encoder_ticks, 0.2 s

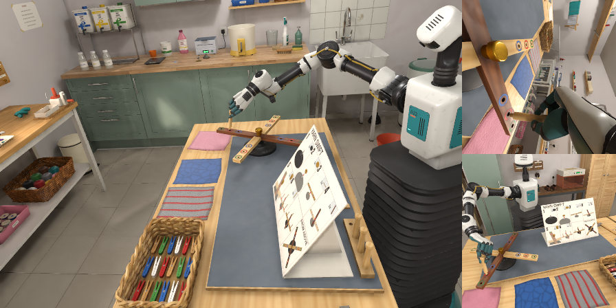R joints -34 117 74 25 23 27, 609 -568 171, 60 -42 -68, 58 81 1, 3, tips 15 34 124, 16 58 126, 7 45 62, -10 43 55, -22 42 51. Torso joints 277. Base. Camera 923 760 770, -18 -84 -51, -96 27 -10
1663,3382,2890,2335,2310,2352,3,15,34,124,16,58,126,7,45,62,-10,43,55,-22,42,51,277,0,0,2048

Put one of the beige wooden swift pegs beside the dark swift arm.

1661,3378,2901,2351,2300,2330,0,16,44,121,18,46,122,7,46,62,-10,43,56,-22,42,50,277,0,0,2048
